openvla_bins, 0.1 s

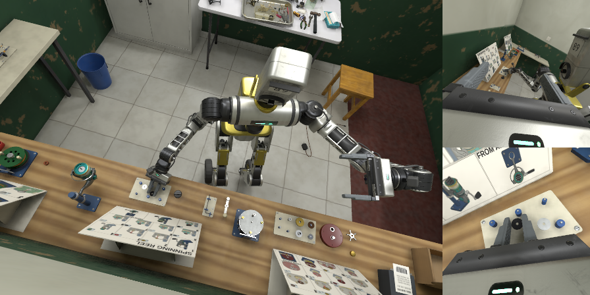R -343 222 1124, -41 89 20, -89 -44 11, 23. L 381 87 692, -100 -5 8, 7 -96 27, 110. Base. Camera 1161, 11 -44 -89

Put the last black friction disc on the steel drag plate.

129 126 125 128 128 128 50 128 128 128 128 128 128 255 128 128 128
